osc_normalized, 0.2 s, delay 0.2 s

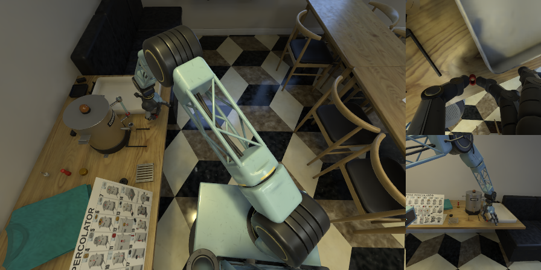R 641 554 44, 4 3 -100, 92 -39 3, 11, tips 0 -20 174, 30 103 173, 0 15 176, -30 100 174. Base. Camera 7 210 926, 50 4 -86, 8 -100 0

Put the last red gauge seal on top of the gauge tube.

[-0.013, 0.083, 0.237, 0.003, -0.007, 0.362, 1.00, 0.000, 0.000, 0.000, 0.000, -0.006, 0.002, 0.000, 0.000, 0.000, 0.000, -0.014, 0.002, 0.000, 0.000, 0.000]
